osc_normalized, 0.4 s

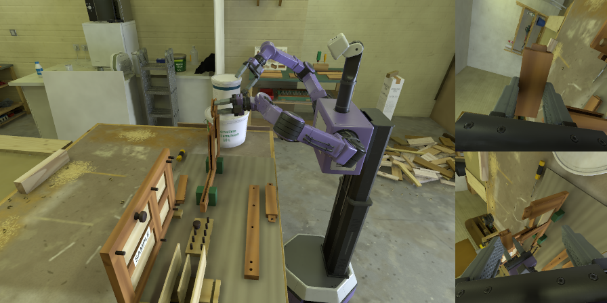R 512 -227 452, 58 42 -70, -55 -43 -72, 94. L 621 -3 389, 99 6 -14, -13 -19 -97, 39. Base. Camera 453 1203 866, 9 -86 -51, -100 -10 0

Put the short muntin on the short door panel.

[0.000, 0.000, 0.000, 0.000, 0.000, 0.000, -1.00, 0.021, -0.049, -0.199, 0.088, -0.147, -0.083, 0.38, 0.000, 0.000, 0.000]
